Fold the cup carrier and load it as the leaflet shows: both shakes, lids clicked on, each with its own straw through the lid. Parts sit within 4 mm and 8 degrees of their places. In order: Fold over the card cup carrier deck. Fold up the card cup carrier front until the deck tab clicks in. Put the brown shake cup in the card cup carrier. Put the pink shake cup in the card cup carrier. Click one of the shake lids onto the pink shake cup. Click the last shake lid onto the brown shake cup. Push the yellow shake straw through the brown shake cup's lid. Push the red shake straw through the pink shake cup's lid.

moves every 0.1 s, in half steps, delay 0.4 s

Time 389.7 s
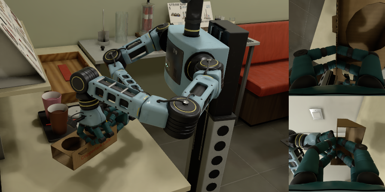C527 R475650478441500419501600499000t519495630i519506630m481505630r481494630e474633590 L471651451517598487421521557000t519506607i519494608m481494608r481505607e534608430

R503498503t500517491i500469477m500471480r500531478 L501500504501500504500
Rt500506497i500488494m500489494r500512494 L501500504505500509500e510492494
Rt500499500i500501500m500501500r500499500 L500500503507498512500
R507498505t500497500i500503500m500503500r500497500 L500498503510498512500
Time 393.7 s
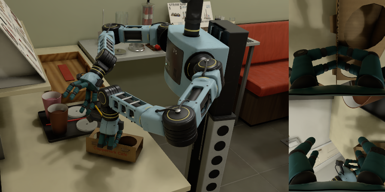C527 R445647508456559432546580539096t519444631i519556631m481556631r481444631e468610622 L479679483500600498527502596000t519506608i519495607m481494607r481506608e534616431

R509502508484540484500 L501472502t500514500i500484500m500484500r500517500
R511502509482538484500e502520477 L503454500t500515501i500484501m500484501r500517500
R509504511480538483500e502516480 L502438496501496502500t500511501i500488501m500489501r500511500
R507504512482536481500 L501430489504490502500i500495501r500504500
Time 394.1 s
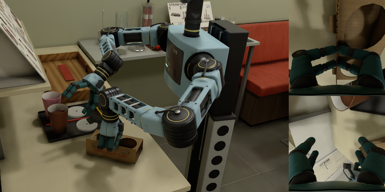C527 R445647508443560443560577521096t519444631i519556631m481556631r481444631e467613616 L479680483500600499527501596000t519508608i519492608m481492608r481508609e534617431

R506506513481536480500 L502436483507478502500t500511507i500488508m500488508r500511508
R503504513479534478500 L502444480510468502500t500519518i500477522m500477522r500523522
R500504516481534477500 L502448475511462504500t500533521i500467521m500466521r500534521
R494504518481534474500 L503448472511460504500t500533514i500470515m500470515r500530515
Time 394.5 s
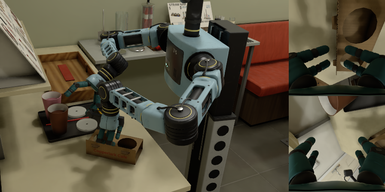C527 R446647510437560451570571496096t519444631i519556631m481556631r481444631e467617612 L480672482499600499525501597030t519523609i519477608m481477609r481523609e535614430

R488504517481534474500 L504446471511458504500i500481505
R483504517483532473500 L503446472513458503500i500487501m500487501r500512501
R476504518485532473500 L503446472513460503500
R471502519487534472500 L501446470511460504500m500496499r500504499
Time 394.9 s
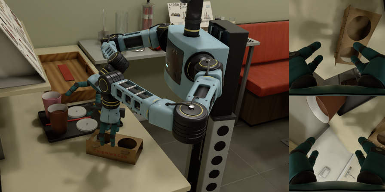C527 R446648512436563457576558472096t519444631i519556631m481556631r481444631e468621611 L480661478497600505506495600082t519550629i519452629m481452629r481548629e539611427

R466500518490534472500 L503446469511458504500
R462500516491534471500 L503446469511458504500
R456498516493534472500 L504446471511460504500
R453498516493536472500 L503446472512460505500
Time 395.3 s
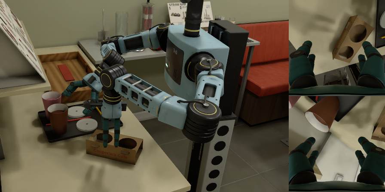C527 R443649515439570463577541451096t519444631i519556631m481556631r481444631e469624611 L480651473492599511480487597112t519565631i519435632m481435632r481565632e546608425

R450498515494536471500 L503446472512460505500
R450498515495536473500 L503444472512460505500
R454498517495536473500 L504444471513460503500
R461500519495536473500 L504446471513458503500
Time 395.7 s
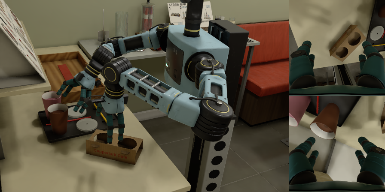C527 R435650518446579472570524433096t519444631i519556631m481556631r481444631e469625609 L480642467486598516457480588112t519565631i519434632m481434631r481565631e553605424

R468500521493534472500 L503446472511458504500
R475502521494532474500 L504450476511462504500
R486502517496522483500 L503464485508474504500
R495500509 L502482493
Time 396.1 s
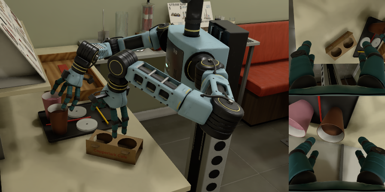C527 R427650521456588480556510418096t519444631i519556631m481556631r481444631e468623604 L480632461479596519437472572112t519565631i519434632m481434631r481566631e559603423

hold
hold
hold
hold
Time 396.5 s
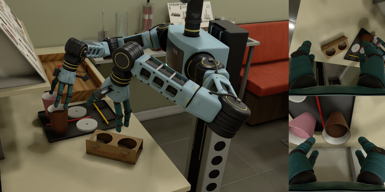C527 R423651524466593485541500409096t519444631i519556631m481556631r481444631e468622601 L480624457472594520424466555112t519565631i519434632m481434631r481566631e562601423

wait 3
R500518503t500505500i500496500m500495500r500505500
R500536503
R500550503t500505500i500496500m500495500 L501500504
R501552504t500501500
R501546504t500505501i500492501m500492501r500508501
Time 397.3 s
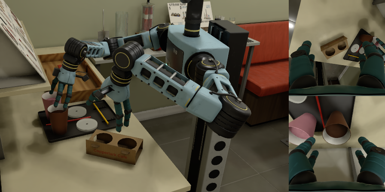C527 R422651524466593485541500409096t519444631i519556631m481556631r481444631e468622601 L480624457472594520424466555112t519565631i519434632m481434631r481566631e562601423

R503538503t500502500i500497500m500497500r500503500 L503498503
R501530502t500507501i500491501m500490501r500509501
R501524502t500499499i500502499m500503499r500498499
R501514502
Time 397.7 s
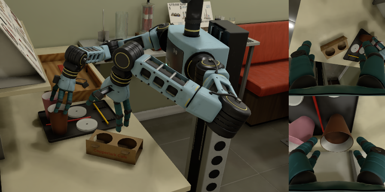C527 R422658524466593485541500409087t519449631i519552631m481551631r481449631e469626601 L480624457472594520424466555112t519565631i519434632m481434631r481566631e562601423

Ri500504499m500506499r500495499
Rm500503500r500497500
Rt500507500i500494500m500493500r500506500
Rt500513500i500488500m500487500r500512500
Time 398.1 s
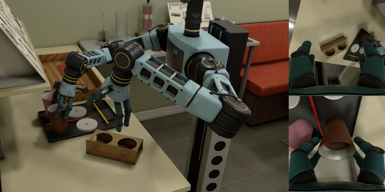C527 R422665524466593485541500409078t519453631i519547632m481546631r481454632e470628602 L480624457472594520424466555112t519565631i519434632m481434631r481566631e562601423

Rt500512500i500488500r500512500
R501500504t500506500i500495500m500499500r500499500
Rt500501500m500498500r500502500
Rt500506500i500492500m500490500r500509500
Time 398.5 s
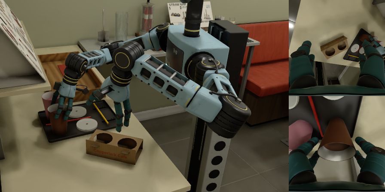C527 R422666524466593485541500409077t519454631i519547631m481547631r481453631e470629602 L480624457472594520424466555112t519565631i519434632m481434631r481566631e562601423

Rt500510499i500485499m500482499r500517499
Rt500513499i500481498m500479499r500519499
R501496502
R501480502
R501462502
R506434501
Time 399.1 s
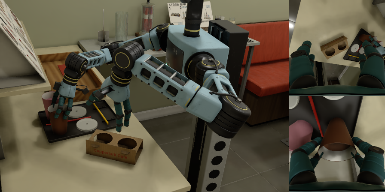C527 R422666524466593485541500409064t519461631i519541631m481544631r481457631e470629602 L480624457472594520424466555112t519565631i519434632m481434631r481566631e562601423

R514418498500498500500
R528422493500488500500
R538438486500478500500
R544458484500466500500
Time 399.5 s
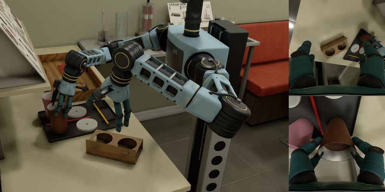C527 R422662524466593485541500409063t519461631i519540631m481544631r481458631e470628602 L480624457472594520424466555112t519565631i519434632m481434631r481566631e562601423

R547474484500460500500
R550482482500456500500
R554486481500454500500
R559490477500452500500
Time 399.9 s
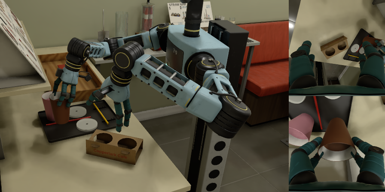C527 R427649522467593482549500413063t519461631i519540631m481544631r481458631e468623601 L480624457472594520424466555112t519565631i519434632m481434631r481566631e563601423

R562490477499454498500
R562492477499454498500
R562490477499454498500
R560490476500454500500
